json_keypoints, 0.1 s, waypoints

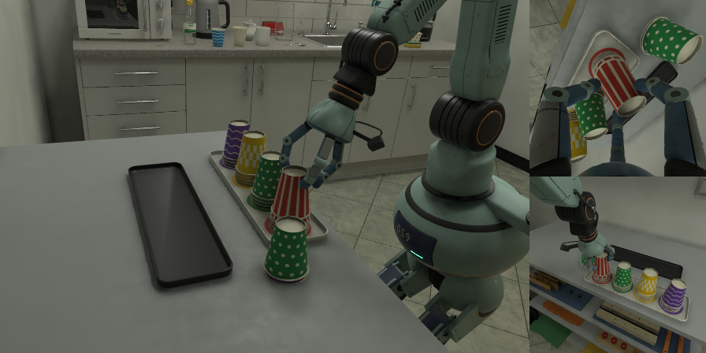R 395 48 960, 43 5 -90, 90 10 43, 56, tips 0 -36 147, 31 18 147, -32 18 146. Base. Camera 756 667 1306, -37 -82 -44, -92 38 7
{"arm": {"points": [343.3, 42.2, 1068.4, 360.4, 44.1, 943.7, 429.0, 51.8, 976.6], "thumb": [0.0, -36.0, 146.8], "index": [31.0, 18.1, 146.6], "middle": [-31.8, 18.2, 146.4]}, "base": [0.0, 0.0, 0.000]}

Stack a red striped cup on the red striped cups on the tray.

{"arm": {"points": [342.9, 41.6, 1065.8, 355.2, 43.0, 938.8, 433.1, 51.9, 976.1], "thumb": [0.0, -42.0, 146.8], "index": [34.0, 22.1, 146.6], "middle": [-34.8, 22.1, 146.0]}, "base": [-0.4, -0.4, 0.000]}
